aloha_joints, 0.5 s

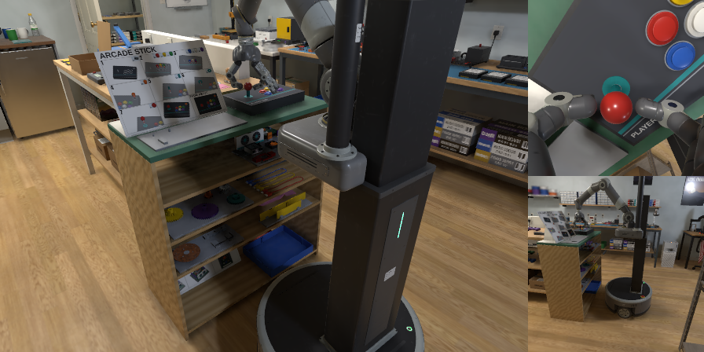R joints -14 34 -28 91 -2 70 98, 645 -59 961, -1 0 -100, -72 -70 1, 41, tips 0 -33 157, 30 114 166, 0 31 160, -30 112 167. Torso joints 718. Base. Camera -544 697 1335, 72 -50 -49, -58 -82 -2
[-0.251, 0.597, -0.487, 1.583, -0.033, 1.228, 1.713, 0.27, 0.000, -0.033, 0.157, 0.030, 0.114, 0.166, 0.000, 0.031, 0.160, -0.030, 0.112, 0.167, 0.718, 0.000, 0.000, 0.000]

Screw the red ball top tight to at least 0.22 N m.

[-0.070, 0.560, -0.233, 1.582, -0.185, 1.201, 0.747, 0.27, 0.000, -0.033, 0.158, 0.030, 0.123, 0.158, 0.000, 0.031, 0.160, -0.030, 0.124, 0.157, 0.718, 0.000, 0.000, 0.000]
